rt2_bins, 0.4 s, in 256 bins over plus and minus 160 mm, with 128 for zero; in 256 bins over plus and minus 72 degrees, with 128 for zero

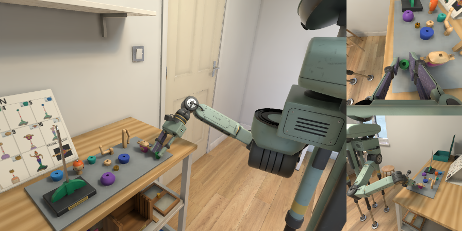R 631 -27 39, 13 76 -64, 99 -17 -1, 24. Base. Camera 214 548 498, 48 -79 -39, -84 -54 5

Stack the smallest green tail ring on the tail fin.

0 128 128 138 128 128 128 224 128 128 128
